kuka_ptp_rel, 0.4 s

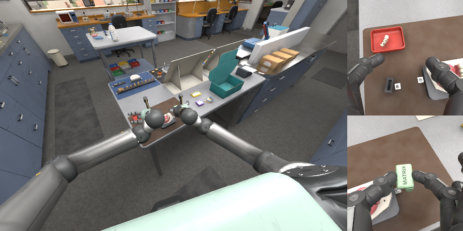R joints 18 36 -37 120 2 -70 137, 626 -182 977, 83 -1 -56, 0 -100 3, 18, tips 0 -20 145, 23 78 145, 0 16 146, -23 78 145. L joints 52 17 -78 109 27 -100 144, 600 -2 1002, 75 12 -65, 11 -99 -5, 59, tips 0 39 145, 23 -98 133, 0 -37 147, -23 -98 133. Torso joints 771. Base. Camera 130 -22 1499, 63 -18 -75, -27 -96 0

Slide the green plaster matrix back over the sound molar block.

R: PTP_REL {A1 12.72, A2 3.17, A3 -23.46, A4 -1.13, A5 19.01, A6 -2.75, A7 -0.55}
R: GRIP(3.0)
L: PTP_REL {A1 -2.66, A2 6.56, A3 3.41, A4 6.13, A5 0.32, A6 0.68, A7 -2.96}
L: GRIP(59.3)
